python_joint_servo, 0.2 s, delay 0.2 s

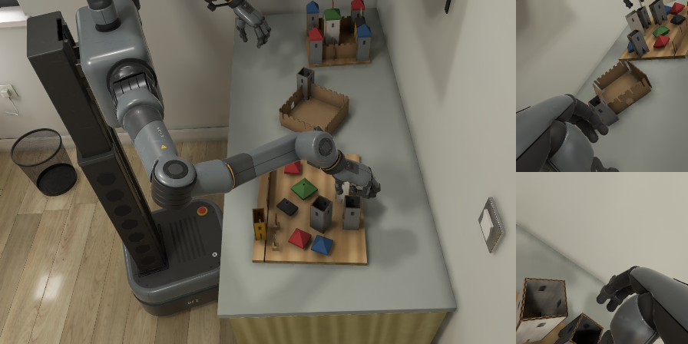R joints 5 88 -22 108 50 -51 60, 555 -493 168, 0 1 -100, 92 -40 0, 57, tips 16 10 124, 27 84 125, 6 84 124, -13 40 67. L joints 38 96 -51 132 86 -36 1, 488 231 192, 1 0 -100, -67 74 0, 45, tips 17 -16 123, 26 -78 124, 6 -78 124, -15 -78 121. Torso joints 700. Base. Camera 155 -1202 1232, 13 63 -77, 95 -29 -8
right.servo_j([0.087, 1.539, -0.380, 1.882, 0.881, -0.883, 1.043])
right.gripper.move(0.057)
right.move_thumb(0.016, 0.010, 0.124)
right.move_index(0.027, 0.084, 0.125)
right.move_middle(0.006, 0.084, 0.124)
right.move_ring(-0.013, 0.040, 0.067)
left.servo_j([0.655, 1.683, -0.882, 2.311, 1.502, -0.634, 0.011])
left.gripper.move(0.045)
left.move_thumb(0.017, -0.016, 0.123)
left.move_index(0.026, -0.078, 0.124)
left.move_middle(0.006, -0.078, 0.124)
left.move_ring(-0.015, -0.078, 0.121)
torso.move(0.700)
base.move(0.000, 0.000, 0.000)

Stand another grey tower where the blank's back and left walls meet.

right.servo_j([0.087, 1.533, -0.384, 1.881, 0.870, -0.881, 1.046])
right.move_thumb(0.017, 0.010, 0.124)
right.move_middle(0.006, 0.083, 0.124)
left.gripper.move(0.046)
left.move_ring(-0.016, -0.079, 0.121)
